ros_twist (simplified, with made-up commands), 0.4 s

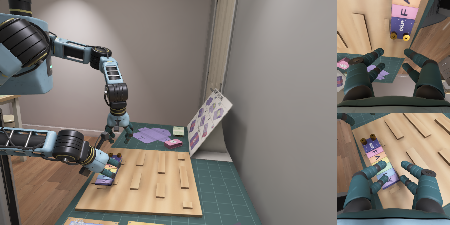R 284 -236 71, 56 45 -69, 58 -81 -5, 29, tips 19 -22 131, 19 23 131, -19 22 131, -19 -20 131. L 358 -77 110, 11 28 -95, -94 35 0, 41, tips 18 29 131, 19 -28 131, -19 -28 131, -19 28 131. Base. Camera 152 -887 481, 45 84 -29, 89 -45 7

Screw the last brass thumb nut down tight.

right_twist: {linear: {x: 0.012, y: -0.035, z: 0.028}, angular: {x: 0.00, y: 0.00, z: 0.00}}
right_gripper: {position: 0.029}
right_thumb: {thumb_x: 0.000, thumb_y: 0.000, thumb_z: 0.000}
right_index: {index_x: 0.000, index_y: 0.000, index_z: 0.000}
right_middle: {middle_x: 0.000, middle_y: 0.000, middle_z: 0.000}
right_ring: {ring_x: 0.000, ring_y: -0.002, ring_z: 0.001}
left_twist: {linear: {x: 0.005, y: 0.007, z: 0.040}, angular: {x: 0.00, y: 0.00, z: 0.00}}
left_gripper: {position: 0.041}
left_thumb: {thumb_x: 0.000, thumb_y: 0.000, thumb_z: 0.000}
left_index: {index_x: 0.000, index_y: 0.000, index_z: 0.000}
left_middle: {middle_x: 0.000, middle_y: 0.000, middle_z: 0.000}
left_ring: {ring_x: 0.000, ring_y: 0.000, ring_z: 0.000}
cmd_vel: {linear: {x: 0.000, y: 0.000}, angular: {z: 0.000}}
